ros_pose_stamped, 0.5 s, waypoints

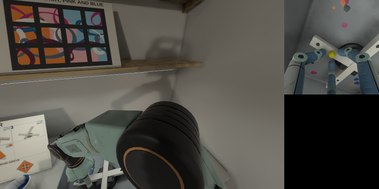R 345 357 65, 0 0 -100, -1 -100 0, 30, tips 0 -23 147, 21 13 147, -19 11 146. Base. Camera 69 181 613, 84 -28 -47, -32 -95 0
pose: {position: {x: 0.3449, y: 0.3570, z: 0.0648}, orientation: {x: -1.000, y: 0.007, z: 0.000, w: 0.002}}
gripper: {position: 0.0303}
thumb: {thumb_x: 0.0000, thumb_y: -0.0229, thumb_z: 0.1467}
index: {index_x: 0.0214, index_y: 0.0127, index_z: 0.1468}
middle: {middle_x: -0.0186, middle_y: 0.0111, middle_z: 0.1465}
base: {forward: 0.0000, left: 0.0000, turn_left: 0.000}

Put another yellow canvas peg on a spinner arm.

pose: {position: {x: 0.3489, y: 0.3425, z: 0.0917}, orientation: {x: -1.000, y: 0.005, z: -0.021, w: 0.012}}
gripper: {position: 0.0296}
thumb: {thumb_x: 0.0000, thumb_y: -0.0225, thumb_z: 0.1469}
index: {index_x: 0.0203, index_y: 0.0114, index_z: 0.1466}
middle: {middle_x: -0.0197, middle_y: 0.0115, middle_z: 0.1462}
